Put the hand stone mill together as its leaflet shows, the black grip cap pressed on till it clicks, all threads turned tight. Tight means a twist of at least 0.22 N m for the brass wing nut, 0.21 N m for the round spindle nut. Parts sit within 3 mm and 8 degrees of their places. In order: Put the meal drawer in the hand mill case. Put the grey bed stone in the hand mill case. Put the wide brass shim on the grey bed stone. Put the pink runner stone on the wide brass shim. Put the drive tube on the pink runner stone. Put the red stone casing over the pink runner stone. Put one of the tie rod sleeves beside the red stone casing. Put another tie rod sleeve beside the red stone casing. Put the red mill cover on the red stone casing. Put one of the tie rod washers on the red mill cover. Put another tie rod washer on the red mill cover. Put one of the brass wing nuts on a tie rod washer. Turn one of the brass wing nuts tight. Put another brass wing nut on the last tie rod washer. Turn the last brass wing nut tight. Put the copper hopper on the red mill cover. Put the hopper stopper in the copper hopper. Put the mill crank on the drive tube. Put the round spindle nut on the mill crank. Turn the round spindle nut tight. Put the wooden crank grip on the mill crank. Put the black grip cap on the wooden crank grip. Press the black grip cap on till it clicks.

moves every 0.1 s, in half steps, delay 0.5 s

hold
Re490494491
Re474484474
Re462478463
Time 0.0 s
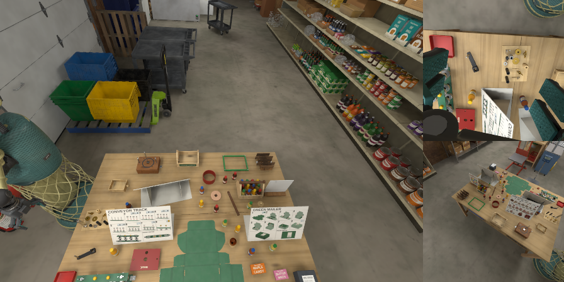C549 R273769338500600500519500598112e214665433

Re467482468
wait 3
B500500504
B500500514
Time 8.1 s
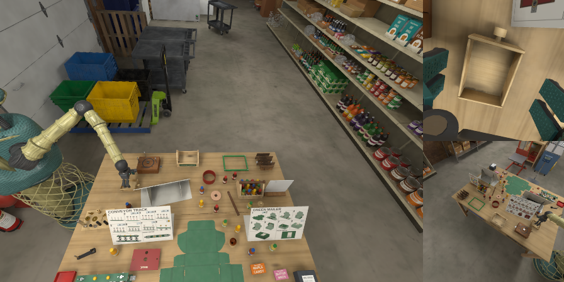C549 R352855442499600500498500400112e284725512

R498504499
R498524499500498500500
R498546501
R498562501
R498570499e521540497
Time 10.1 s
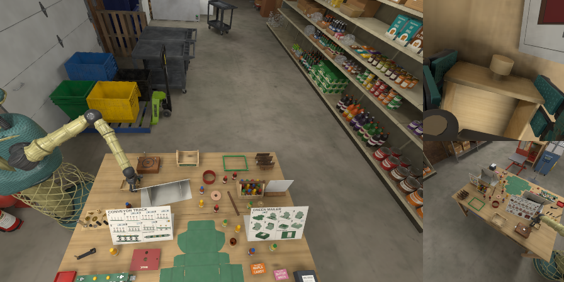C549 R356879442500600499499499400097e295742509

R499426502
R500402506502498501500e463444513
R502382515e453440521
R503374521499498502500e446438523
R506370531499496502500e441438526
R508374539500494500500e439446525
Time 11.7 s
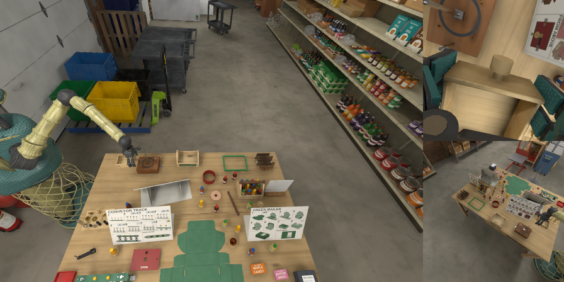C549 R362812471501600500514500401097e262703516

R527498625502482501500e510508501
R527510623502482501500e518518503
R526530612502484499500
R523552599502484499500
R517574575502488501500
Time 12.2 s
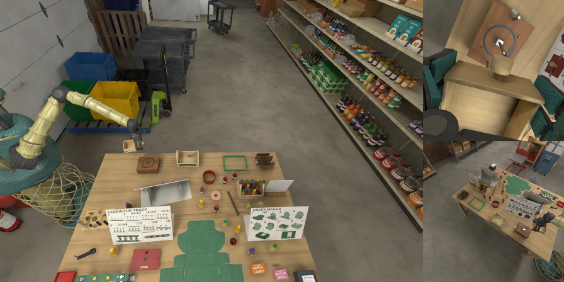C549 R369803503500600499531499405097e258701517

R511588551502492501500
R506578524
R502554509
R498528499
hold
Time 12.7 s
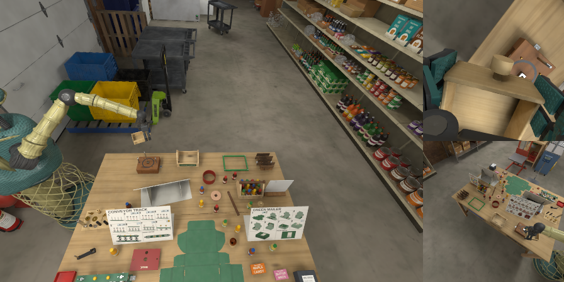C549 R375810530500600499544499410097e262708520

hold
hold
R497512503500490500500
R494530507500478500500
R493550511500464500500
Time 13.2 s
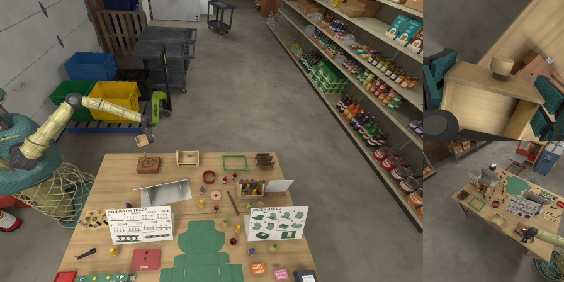C549 R376825535500600500546500411097e268718523

R492566514500454500500e527510484
R492576516500448500500e536510474
R491578518500444500500e535516478
R491578520502442501500e530526487
R490580522502442499500e529532491
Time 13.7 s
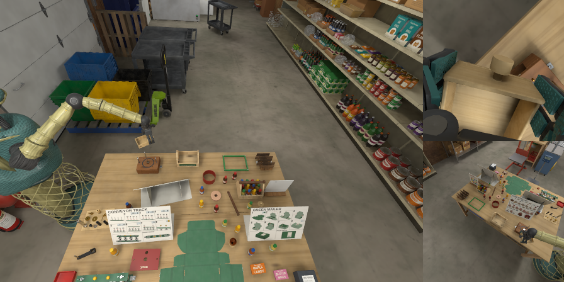C549 R376830536500600500555500417097e268718523

R490580522501444498500e529534491
R491578520500444500500e531538492
R491572518502450501500
R493566517502458501500
R495552511502472501500
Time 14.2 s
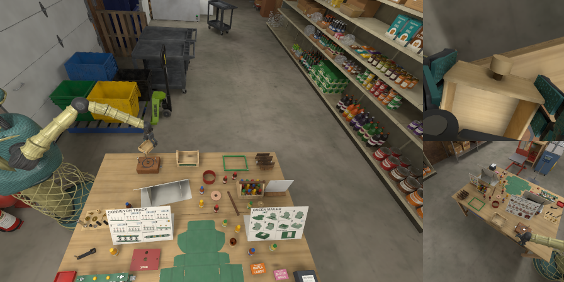C549 R374851541500600500589500455097e277723519

R497536505501484498500
R499516504
hold
R500498500500500500500
hold
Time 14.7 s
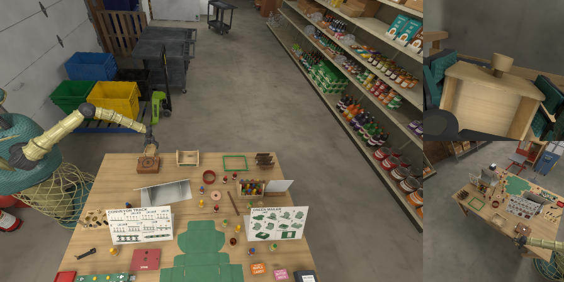C549 R372872546500600501600500501097e286735517

R498500499502500501500
R499504498510500503500
R499506498522496504500
R495492497530490504500
R491476496530486504500
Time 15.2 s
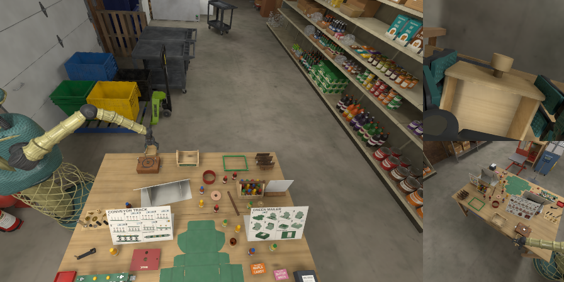C549 R372874546501600501600499505097e286737517

R489472489526486503500
R489480480518490503500
R494486482510494503500
R499490489502498501500
R501494496494500498500
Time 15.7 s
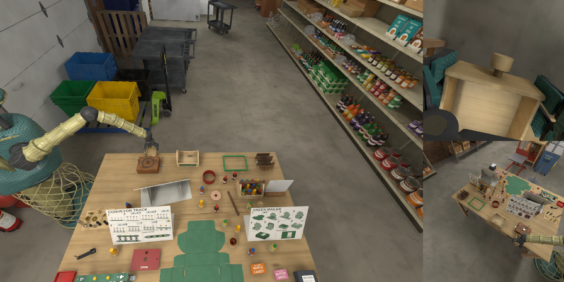C549 R371874546498599517600500510097e293733507

R498500499488500499500
R497516497478500496500
R495528495472500497500
R495522497478504496500
R497512497490508497500
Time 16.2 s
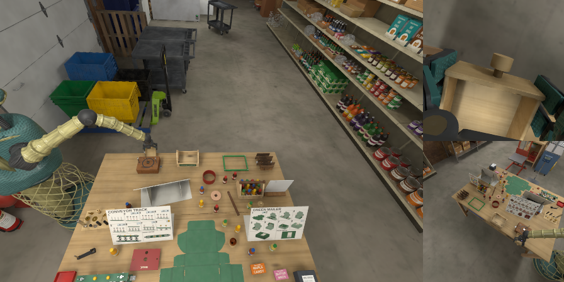C549 R369870542495596527599500516097e299726491

R508502492498512499500
R515502490500516500500
R513502491500512500500
R506500491
R502498492
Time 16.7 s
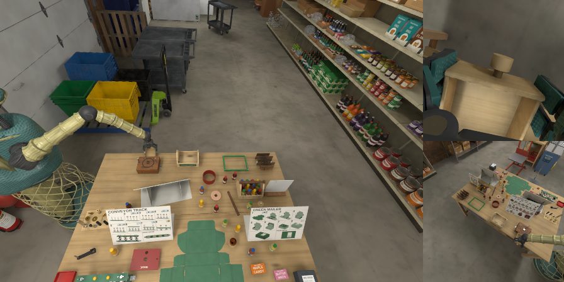C549 R369875542498599511599500514097e292731505

hold
hold
hold
hold
hold
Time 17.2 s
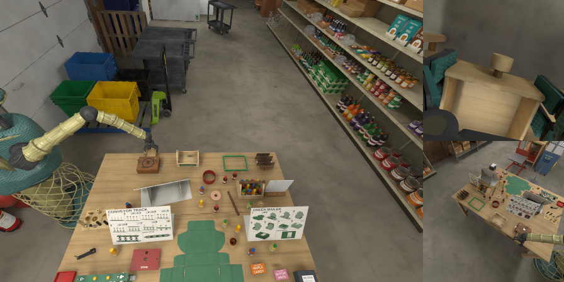C549 R371875539499599511600501506097e293732506

hold
R498498499
hold
hold
hold
R500500477
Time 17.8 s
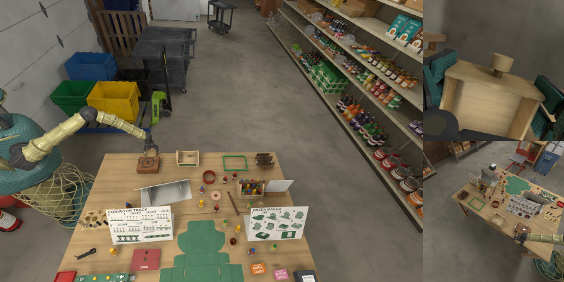C549 R372875539499599511600500506097e293732506

R502502455498502499500
R504500439
R502500436
R502500445
R499502456498500501514
R500502477
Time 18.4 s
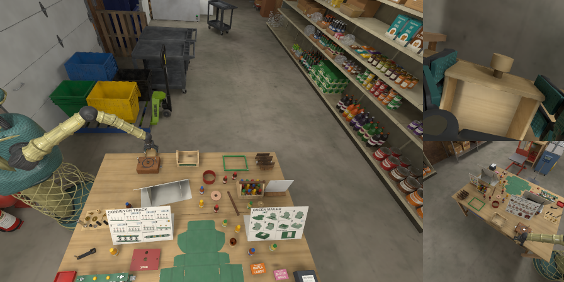C549 R371876536499599511600500506097e294731503

hold
hold
R498496506498500499500
R499482529490500497500
R498470555482502497500
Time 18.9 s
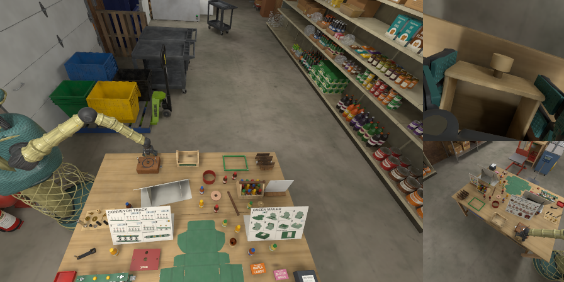C549 R372876522499599510600500505097e296728497

R496476563486502498500
R494490552
R499500527
R501502511
R500498506
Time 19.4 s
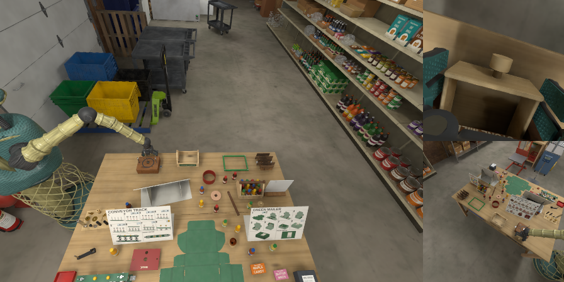C549 R372874525500600506600500505112e291729506

R498498508
R499498504500500500460
R501500496500500500460
R501500496500500500460
R498500499500500500460
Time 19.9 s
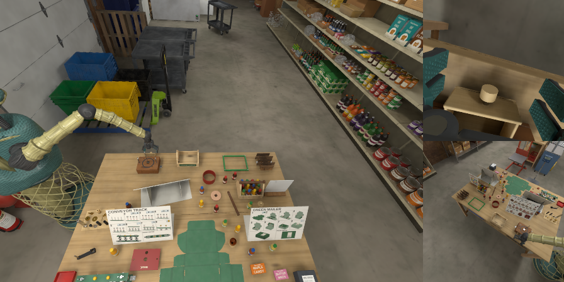C549 R372872534500600501600500504112e288731511

hold
hold
R501498496
R501498480
R500498461
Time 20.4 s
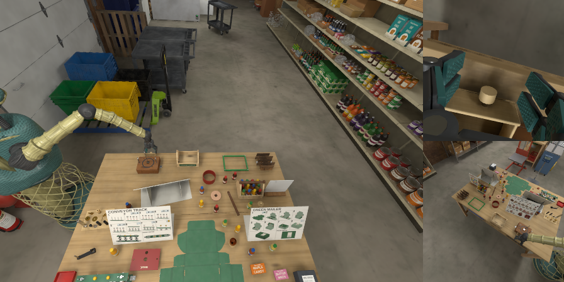C549 R372872535500600501600500504065e288731512

R502500447
R501500442
R500500454
R500500467
R501500480
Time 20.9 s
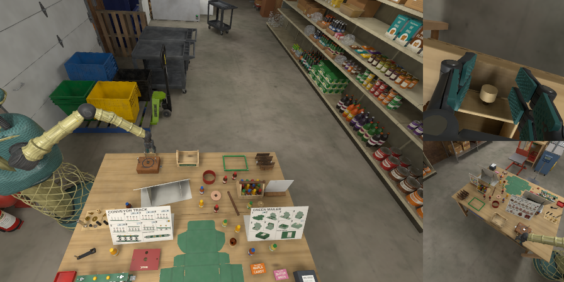C549 R372872533500600501600500504056e288730511

R500500484
hold
hold
R498498506
R499498512
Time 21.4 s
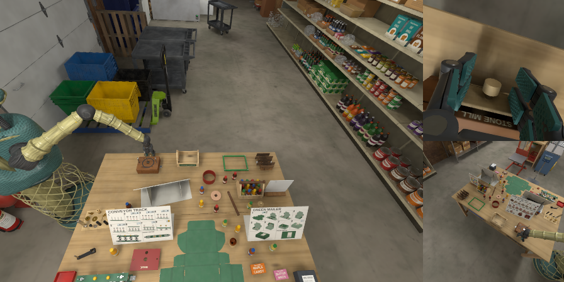C549 R372872521500600501600500504056e291727504

R499498512
hold
hold
hold
R500482500
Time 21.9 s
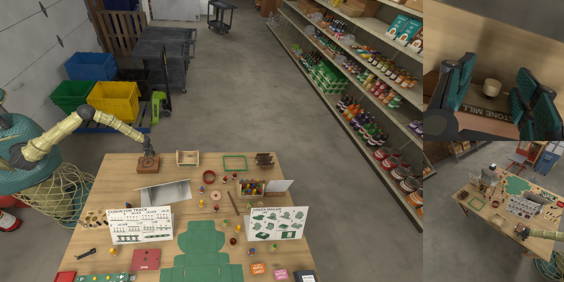C549 R372872519500600501600500504056e291727504

R499462502
R498446501
R494438498
R490416497
R482394497
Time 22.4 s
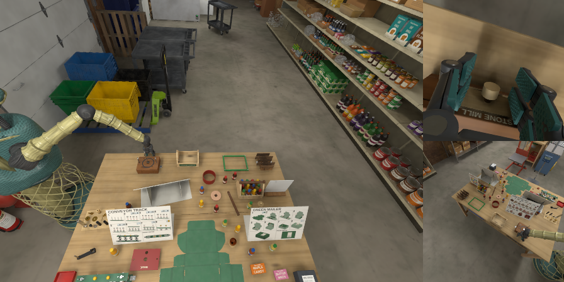C549 R372872520500600501600500504056e291727504

R469380494
R461376492
R455378492
R451380491
R449380491
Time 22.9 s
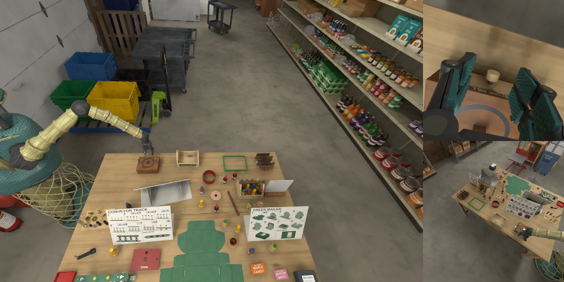C549 R371857520500600501600500504056e285716503

R449382491
R451390489
R457406491
R469438494
R480468497
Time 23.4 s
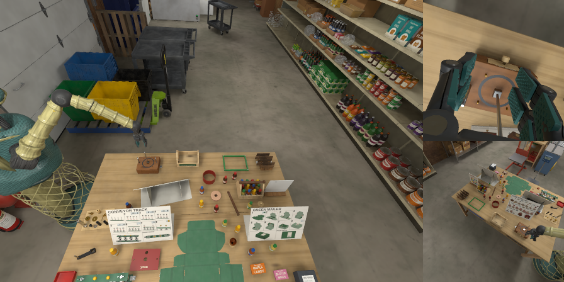C549 R361824518501600501600499504056e267693500

R490490497
hold
hold
hold
B498500502
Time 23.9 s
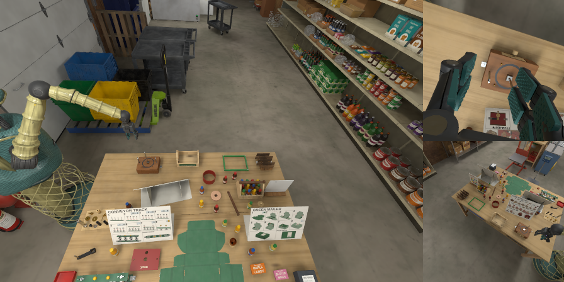C549 R349798516501600501600499504056e248678496

R499500502 B491500508
B481500516
B470499524
R492494500 B461499532
B453498538
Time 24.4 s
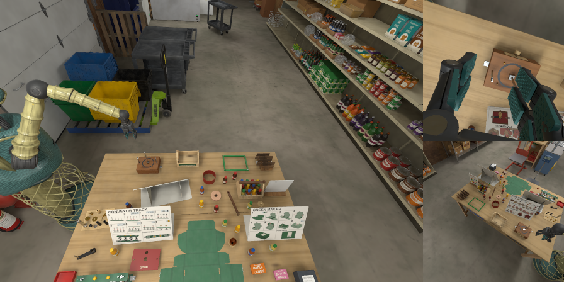C549 R348797516500600501600500505056e247677495

B445498545
R498498501 B439497548
B435497552
B433497552
B432497553
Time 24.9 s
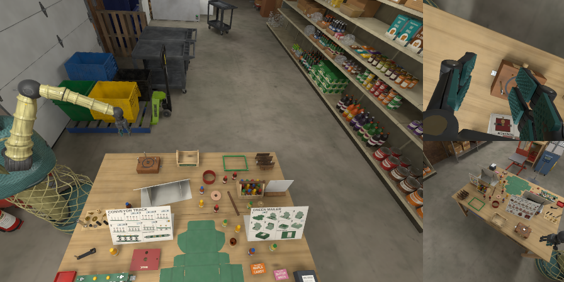C549 R331797524500600501599500513056e235677495

B432497554
B435497552
B438497549
B445498543
B452498537
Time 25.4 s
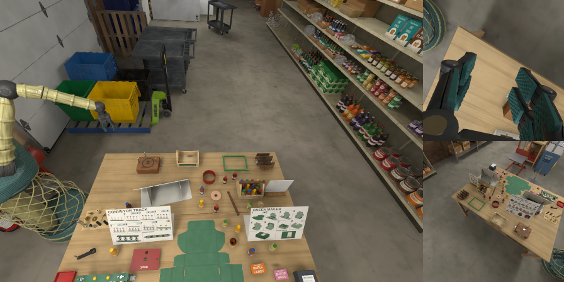C549 R291797537500600501595500531056e203677491

R504502499 B461498531
B470499524
B480499514
R504502499 B491499507
B499500499
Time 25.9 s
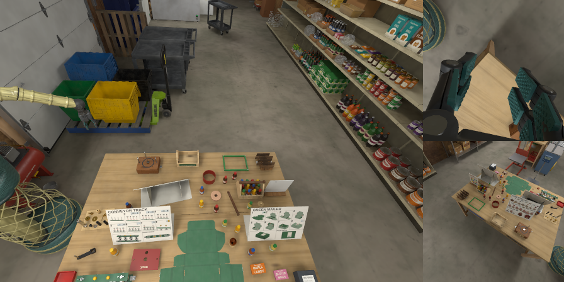C549 R249797541500600501587500549056e168677478

B504499491
B507499483
B510499477
R502498499 B513499469
B516499462
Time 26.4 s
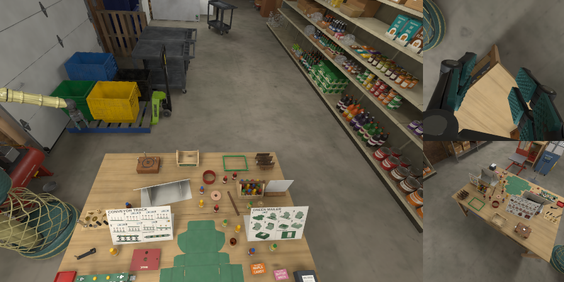C549 R239797540500600501585500553056e161677473

R502502499 B519499455
B521499448
B523498442
R501498498 B525498436
B527498433
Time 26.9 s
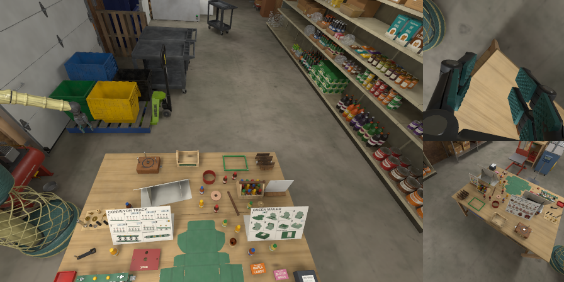C549 R253797530500600501589500545056e168677471

B528498430
R500500500 B529498425
B531498422
B532497418
B532497416
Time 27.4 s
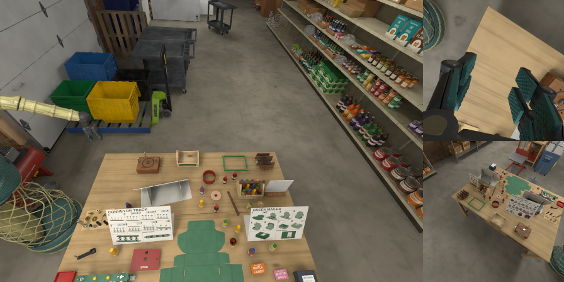C549 R287797497500600501598500522056e191677459

R499500498 B532497417
B532497418
R498498499 B531497419
B530497422
B530497424
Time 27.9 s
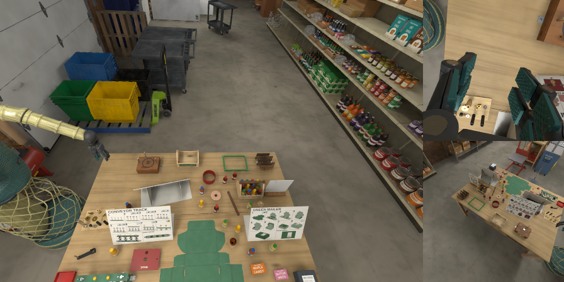C549 R313797452500600501600500495056e208677444

B528497428
B526498433
R498498501 B525498438
B523498442
R501500502 B520498448
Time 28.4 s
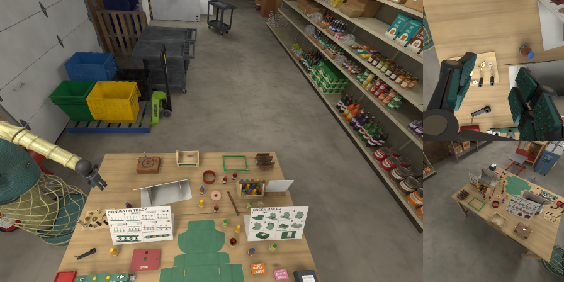C549 R326797389500600501592500462056e227677413

B518498455
B515499462
R499498504 B513499469
B510499474
B507499481
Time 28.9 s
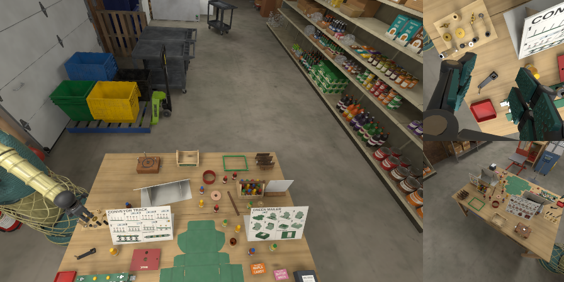C549 R323797343501600501581500441056e232677391

R499500502 B504499488
R501498504
hold
hold
hold
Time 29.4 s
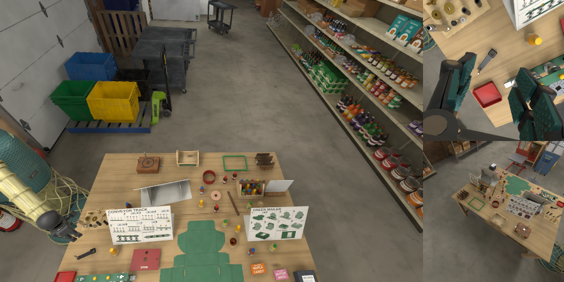C549 R319797324501600501574500433056e233677381

hold
hold
hold
R510510486500504494540 B500500500
R523522467501510488540
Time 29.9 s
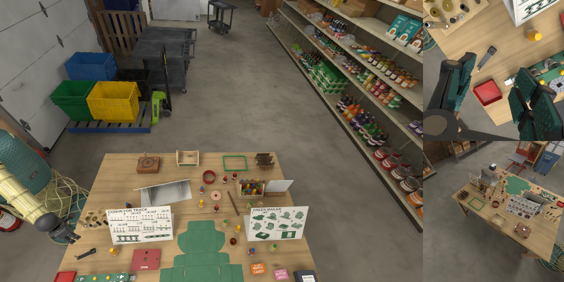C549 R318797322501600501573500432056e233677380

R538536442503516480540
R549548424505520474529
R553554417506524470500
R558556414508524469500
R558556414508524469500
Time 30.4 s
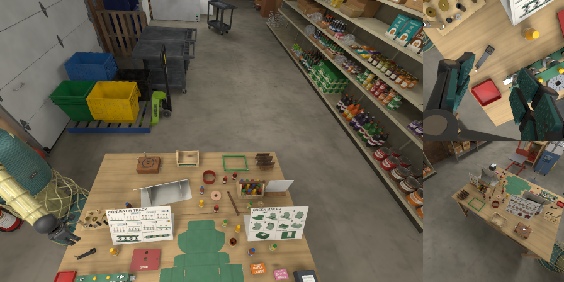C549 R319798320504600501572498430068e233677379

R558556412509524467500
R558556412511524468500
R558554414513522468500
R558554414513522466500
R558554412515522467500
